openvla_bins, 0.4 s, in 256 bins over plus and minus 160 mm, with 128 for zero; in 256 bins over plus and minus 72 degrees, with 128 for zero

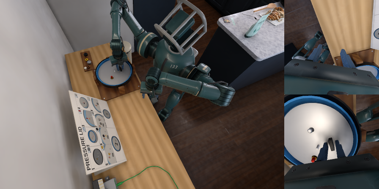R -158 -192 988, -3 48 88, 92 -34 21, 24. L 45 14 796, -3 47 88, -99 -12 3, 60. Base. Camera 901, 3 -47 -88

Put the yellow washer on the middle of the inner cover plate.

128 121 115 128 128 128 57 128 128 128 128 128 128 140 128 128 128
